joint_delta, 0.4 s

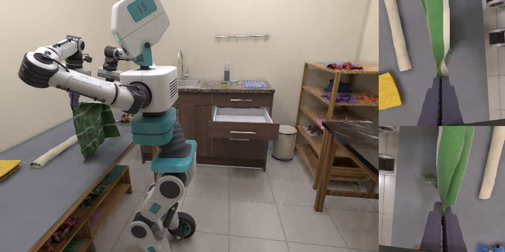R joints 119 44 -86 126 -71 96 -6, 355 -152 1052, 21 -1 -98, 98 -1 21, 4. L joints 126 45 -86 121 115 -98 -12, 357 158 1099, 22 -1 -98, -98 1 -22, 3. Torso joints 320. Base. Camera -301 1058 1351, 14 -93 -35, -99 -15 -2

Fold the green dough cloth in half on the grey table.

R484498491542501484539498 L518498498511539494515498 B500500500
